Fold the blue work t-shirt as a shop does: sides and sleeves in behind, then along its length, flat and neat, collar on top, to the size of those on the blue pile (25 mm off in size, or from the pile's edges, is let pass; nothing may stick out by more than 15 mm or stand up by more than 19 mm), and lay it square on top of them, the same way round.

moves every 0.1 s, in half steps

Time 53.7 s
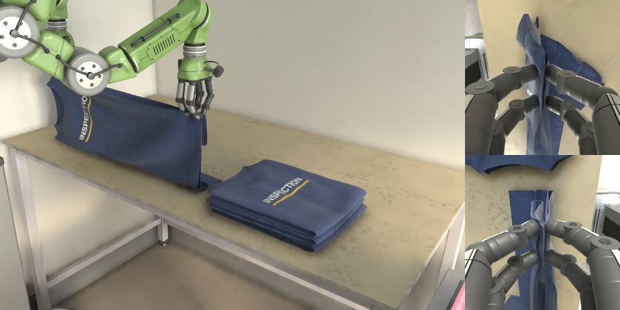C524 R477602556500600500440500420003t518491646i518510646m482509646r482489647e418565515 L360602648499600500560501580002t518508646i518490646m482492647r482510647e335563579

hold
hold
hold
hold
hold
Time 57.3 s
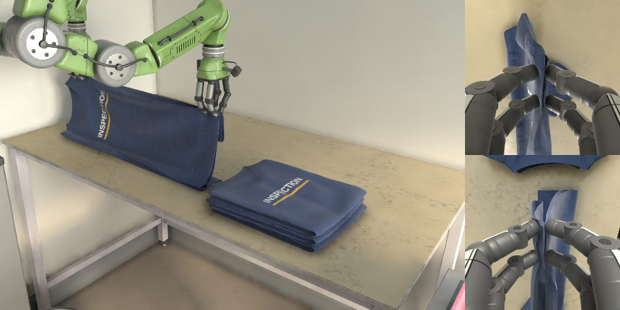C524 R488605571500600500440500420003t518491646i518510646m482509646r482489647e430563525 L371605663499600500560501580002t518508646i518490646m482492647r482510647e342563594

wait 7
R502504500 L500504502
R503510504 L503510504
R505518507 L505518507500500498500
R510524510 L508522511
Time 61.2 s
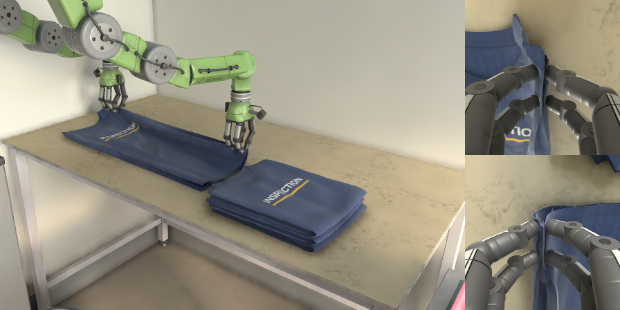C524 R508643597500600500440500420003t518491646i518510646m482509646r482489647e451567546 L390643689500600500560500580002t518508646i518490646m482492647r482510647e357565621

R503508504 L503508504502502500500
R505514507 L508514509
R508518509 L510518512
R508518511 L511518514
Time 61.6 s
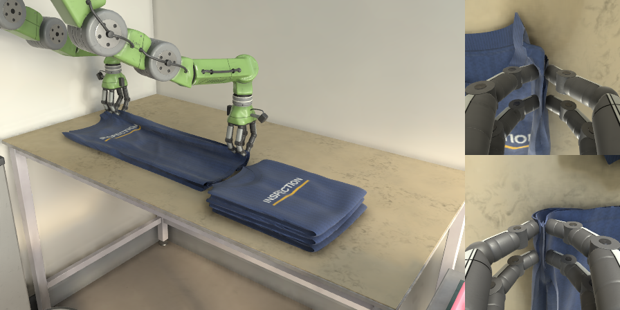C524 R509646599500600500440499420003t518491646i518510646m482509646r482489647e453565548 L392647691500600500560500580002t518508646i518490646m482492647r482510647e359563624

R508516511 L508518513
R505512507502498500500 L508514509
R503508504 L503510506
L500502500
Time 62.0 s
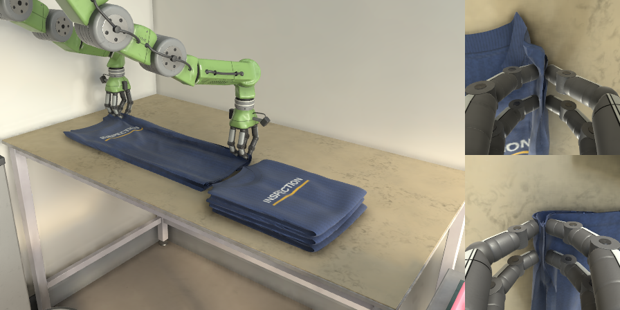C524 R511649601500600500441500419003t518491646i518510646m482509646r482489647e456563551 L394650694500600500560500580002t518508646i518490646m482492647r482510647e362558629

hold
L497496496
hold
hold
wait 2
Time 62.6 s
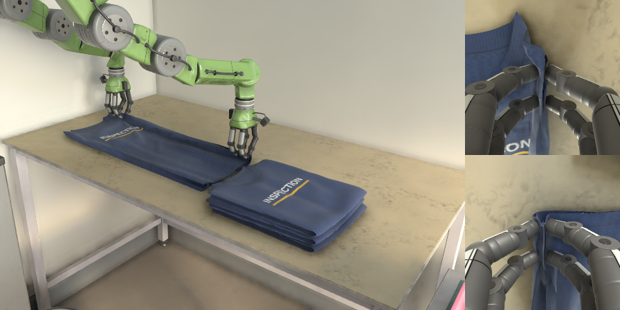C524 R511649601500600500441500419003t518491646i518510646m482509646r482489647e456563551 L394650694500600500560500580002t518508646i518490646m482492647r482510647e362557629

L497496494
hold
hold
hold
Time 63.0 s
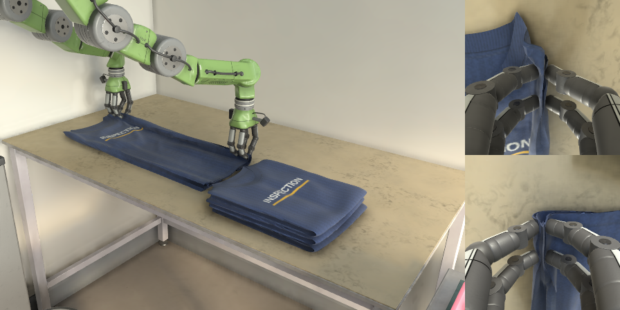C524 R511649601500600500441500419003t518491646i518510646m482509646r482489647e456563551 L394650694500600500560500580002t518508646i518490646m482492647r482510647e361558629

L497496496
Rt500521488i500470482m500469481r500532480 Lt500479488i500531481m500531481r500468480
Rt500502496i500491494m500491493r500511493 Lt500498497i500510494m500509494r500490493
Rt500477501i500520501m500521501r500481500 Lt500524501i500480501m500479500r500520500
Rt500469501i500533501m500533501r500468500 Lt500534500i500467501m500466500r500533500
Rt500470500i500535501m500536500r500466500 Lt500530500i500465501m500463500r500536500
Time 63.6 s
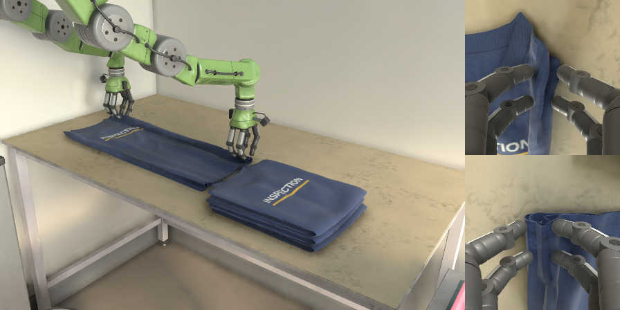C524 R511649601500600500441500419038t518471647i518525647m482525647r482475647e456563551 L394650694500600500560500580038t518529647i518476647m482476647r482525647e361558629

Rt500485499i500519499m500520499r500481499 Li500480500m500480500r500520500
Rt500496499i500507499m500506499r500494499 Lt500504500i500493500m500493500r500506500
Rt500501500i500501500 Li500499500
Lt500499500m500501500
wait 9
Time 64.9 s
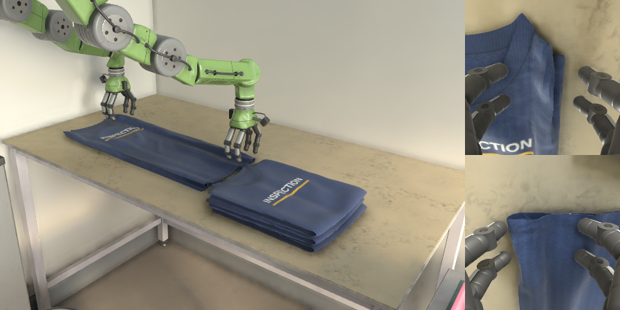C524 R511649601500600500441500419070t518457646i518544646m482543646r482456646e456563551 L394650694500600500560500580070t518543646i518457647m482457646r482543647e361558629

R495488497t500505500i500495500m500495500r500505500 L497488496t500495500i500505500m500505500r500495500
R493478497 L499478494
R490466500t500505500i500495500m500495500r500505500 L501464492t500495500i500505500m500505500r500495500
R488456500t500501500i500498500m500498500r500502500 L502454489i500503500m500504500r500497500
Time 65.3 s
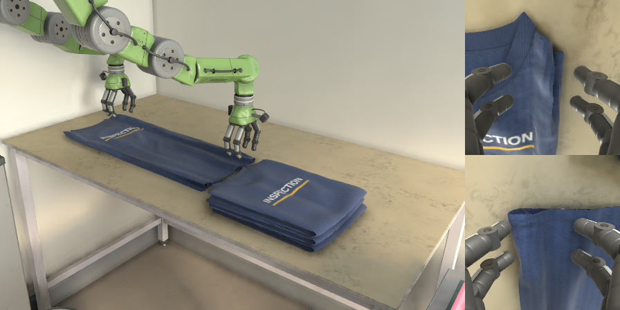C524 R510645601500600500441500419061t518462646i518539646m482539646r482461646e454564550 L394646693500600500560499580061t518538646i518461647m482461646r482539647e360560626

R488452500498502500500t500507499i500490499m500490499r500510499 L505452491t500490499i500514498m500514498r500486498
R488456500t500502500i500498500m500498500r500502500 L505454493500498500500t500498500i500503500m500503500r500496500
R492466499t500505500i500493500m500493500r500507500 L503462495t500501500i500498500m500498500r500501500
R494476499t500498501i500502501m500503501r500498501 L501474496m500495501
